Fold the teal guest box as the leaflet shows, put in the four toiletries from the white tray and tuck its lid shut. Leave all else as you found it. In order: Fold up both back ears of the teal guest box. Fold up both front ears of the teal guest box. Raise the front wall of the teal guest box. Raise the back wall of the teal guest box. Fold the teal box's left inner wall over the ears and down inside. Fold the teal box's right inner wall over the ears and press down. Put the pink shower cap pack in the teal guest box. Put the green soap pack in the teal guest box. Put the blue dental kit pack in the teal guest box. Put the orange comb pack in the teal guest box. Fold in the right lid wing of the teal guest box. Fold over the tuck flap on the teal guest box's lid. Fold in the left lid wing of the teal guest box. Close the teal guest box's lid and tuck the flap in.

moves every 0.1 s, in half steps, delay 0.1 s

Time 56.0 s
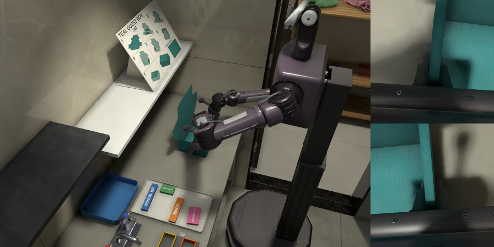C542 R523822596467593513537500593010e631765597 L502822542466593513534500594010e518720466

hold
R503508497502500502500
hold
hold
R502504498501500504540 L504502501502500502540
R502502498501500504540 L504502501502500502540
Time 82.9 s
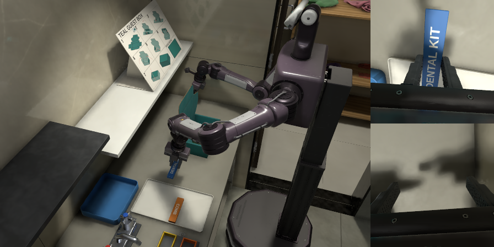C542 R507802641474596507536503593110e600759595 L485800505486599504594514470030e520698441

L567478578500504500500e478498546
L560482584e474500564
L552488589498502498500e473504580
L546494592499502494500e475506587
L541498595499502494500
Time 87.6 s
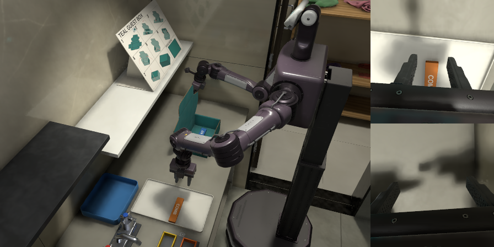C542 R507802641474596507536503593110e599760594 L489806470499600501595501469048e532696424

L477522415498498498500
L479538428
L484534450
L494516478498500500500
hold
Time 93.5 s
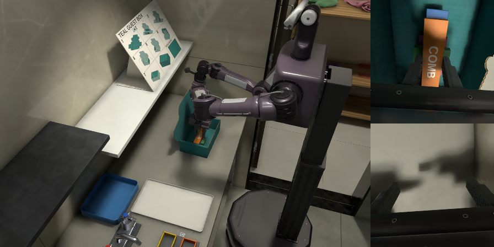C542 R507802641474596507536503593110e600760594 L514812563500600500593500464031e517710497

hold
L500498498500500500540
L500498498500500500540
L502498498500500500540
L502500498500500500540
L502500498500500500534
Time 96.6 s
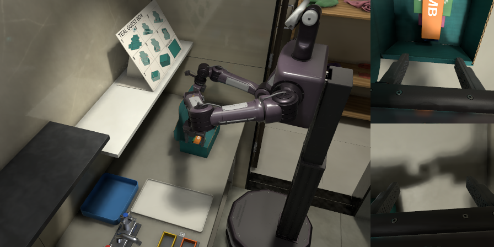C542 R510802632473596507535503594110e605763589 L506804541500600500593500464076e513704474

R549500461500500500500
R543500454
R534500446 L500516498
R524500444
R507504450507502497500
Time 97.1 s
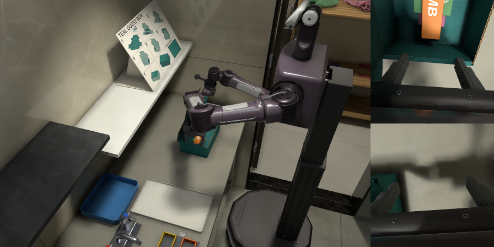C542 R522802620473596506535504594110e618767581 L506804540500600500593500464076e513704474

R492508461511502496500
R492518478
R497522493
R498520498
R500518498
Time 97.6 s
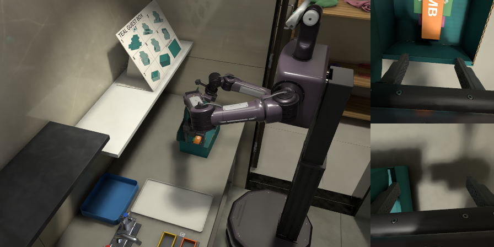C542 R521804614474596510536500593109e620767585 L506804541500600500593500464076e513704475

hold
hold
L499478496501500504534
L498442491504500509500
L496416489508500520500e498454454
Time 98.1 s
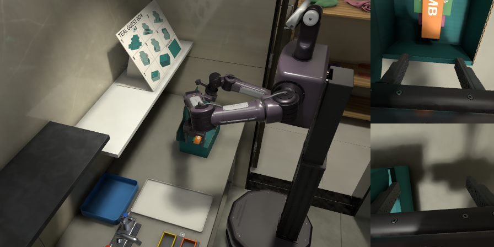C542 R521804614473596509536501593109e620767583 L506801540498600501593502464076e512701471

L499410485511500527500e500450451
L497408483512500531500e504452452
L493410486512500529500e506444460
L477414495509500522500e507438477
L458420505505500515500e508434491
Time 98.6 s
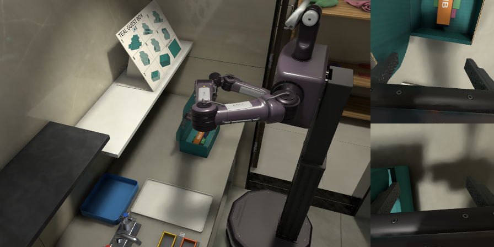C542 R521804614473596509536501593109e620767584 L504776537473596511589530466110e514686460

L439436516e506442510
L427452525498500498500e502464521
L420472530496500491500e496484536
L421492534496500489500
L430514540496500489500
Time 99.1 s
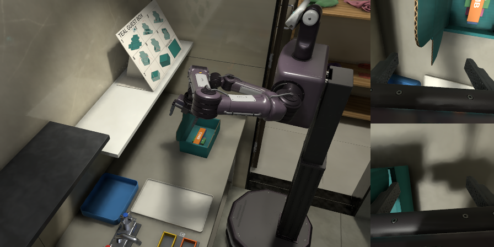C542 R521804614473596509536501593109e621767584 L486762543472595511589530466110e514677467

L447526548496500491500
L484518566
L521508576500500500500
L546522555
L556540524e499514506
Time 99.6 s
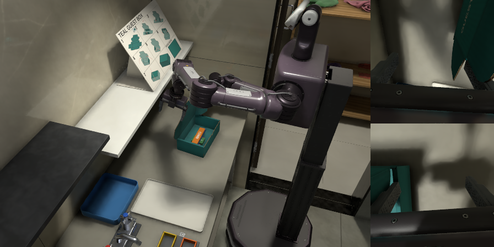C542 R521804613473596509536501593109e621767584 L480766558478597508590523464110e513681484

L555532483
L566524471
L572538470501500504500
L569554476502500509500
L557568482503500515500
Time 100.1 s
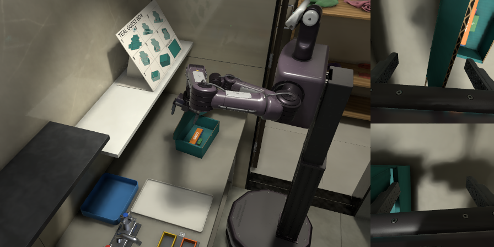C542 R521804613473596509536501593109e621767584 L496774553476596511590526465110e512684476

R503516503505500495500 L541572488504498521500
L519562498506498528500
L499550504510500531500
L485534505510500529500
L476520507509500526500
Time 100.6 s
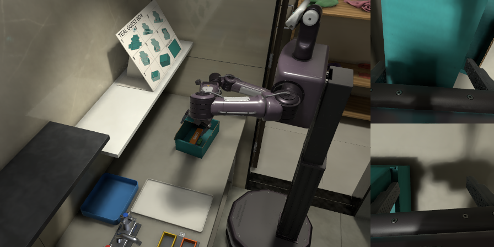C542 R521804613473596509536502593110e621767584 L502788552455587518582549469110e512692477

L472512508507498524500
L472510508509498524500
L472510508509500524500
L474510507508500522500
L483508504505500513500
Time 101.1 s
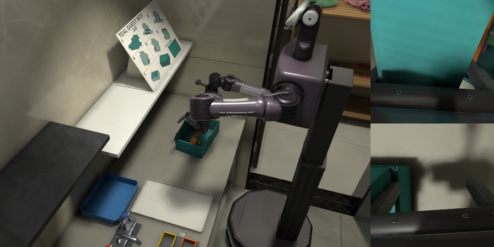C542 R521804613473596509536502593110e621767584 L495791554436573525568568474110e512696479

hold
hold
L498504498500500500500
R503516503507502495500 L493502492500502500460
R508524502507510495500 L466492470498510491460e496470444
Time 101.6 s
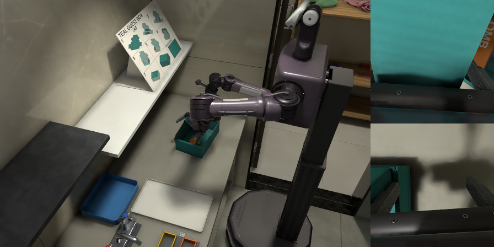C542 R521804613473596509537502593110e621767584 L493791555433570526565572475110e512695479

R510532500508520493500 L438480448497520483460e502462386
R510532500508516493500 L436478445500528480460e516478366
L447486452505530477471e526494379
L459488463507530477500e524498407
L468486469506530481500e526498428
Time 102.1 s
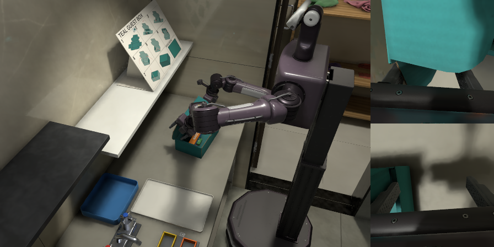C542 R522804612472596510545503589109e623767584 L480787543453579539569560460064e516690450

L472486469507530485500e523504441
L471486471509530488500e519502457
R503530505510502490500 L465486480510530490500e511500478
L459482499510530492500
L457480528510530494500
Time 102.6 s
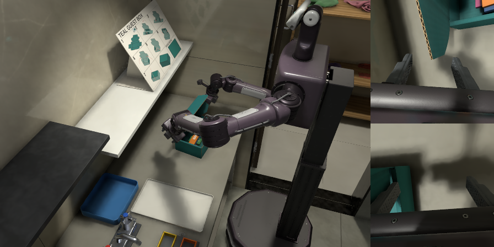C542 R522804612473596510545504589109e622767584 L471783535477580555563556446064e520690442

L463482547507530495500
L504488538501520494500
L550496517496508491500
L571498505492502488500
L575498504491502486500
